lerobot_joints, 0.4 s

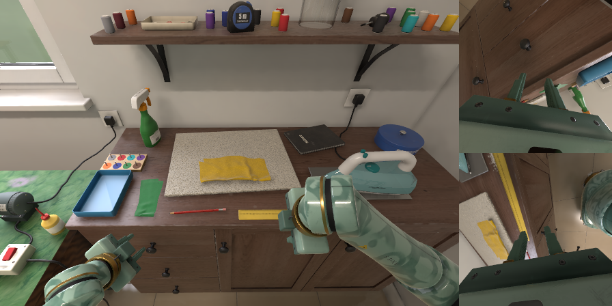R joints 40 29 -48 136 139 164 79, 386 -138 928, 33 1 -94, -94 -3 -33, 35. L joints -14 27 -11 127 20 -66 0, 406 261 798, 71 -4 -71, 53 68 50, 39. Torso joints 323. Base. Head 0 42. Camera 155 0 1366, 74 0 -67, 0 -100 0
{"right_j1.pos": 40.1, "right_j2.pos": 28.7, "right_j3.pos": -47.7, "right_j4.pos": 135.7, "right_j5.pos": 139.5, "right_j6.pos": 163.9, "right_j7.pos": 79.5, "right_grip.pos": 32, "left_j1.pos": -13.7, "left_j2.pos": 27.4, "left_j3.pos": -11.4, "left_j4.pos": 126.7, "left_j5.pos": 20.3, "left_j6.pos": -66.4, "left_j7.pos": -0.3, "left_grip.pos": 35, "t1.pos": 323.2, "forward.pos": 0.0, "left.pos": 0.0, "turn_left.pos": 0.0, "pan.pos": 0.1, "tilt.pos": 42.1}

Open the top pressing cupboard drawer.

{"right_j1.pos": 40.1, "right_j2.pos": 28.7, "right_j3.pos": -47.7, "right_j4.pos": 135.7, "right_j5.pos": 139.5, "right_j6.pos": 163.9, "right_j7.pos": 79.5, "right_grip.pos": 32, "left_j1.pos": -16.8, "left_j2.pos": 21.8, "left_j3.pos": -9.0, "left_j4.pos": 121.6, "left_j5.pos": 15.4, "left_j6.pos": -56.2, "left_j7.pos": 4.2, "left_grip.pos": 42, "t1.pos": 323.2, "forward.pos": -0.1, "left.pos": 0.0, "turn_left.pos": 0.0, "pan.pos": -0.1, "tilt.pos": 42.1}
